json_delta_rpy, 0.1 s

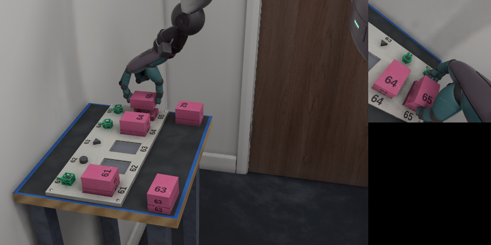R 591 -139 50, 0 0 -100, 100 1 0, 56, tips 15 10 124, 23 80 125, 6 81 125, -10 43 56, -22 42 51. Base. Camera 260 761 572, 21 -82 -53, -97 -24 -1

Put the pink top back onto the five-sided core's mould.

{"arm": {"position": {"x": -0.1, "y": 0.4, "z": -2.1}, "grip": 0.42}}
